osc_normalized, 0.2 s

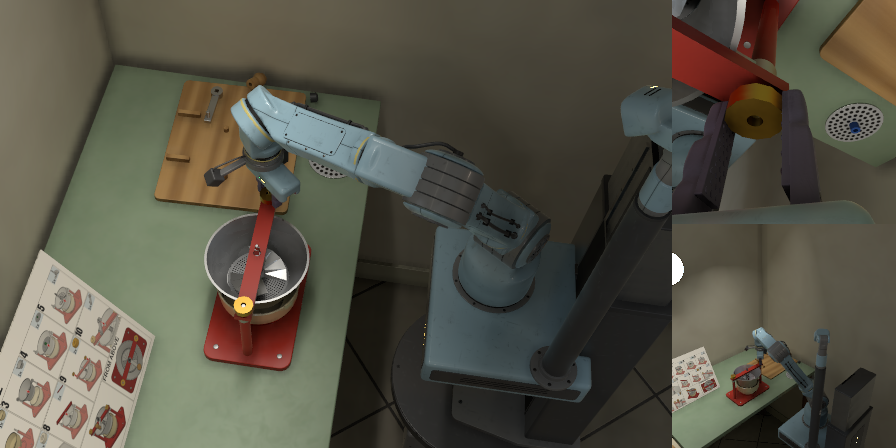R 516 38 192, 0 0 -100, 74 -67 0, 30. Base. Camera 324 932 1473, 4 -55 -84, -99 -13 4

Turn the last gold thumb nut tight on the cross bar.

[-0.036, -0.017, 0.000, 0.008, 0.011, -0.694, 1.00, 0.000, 0.000, 0.000]
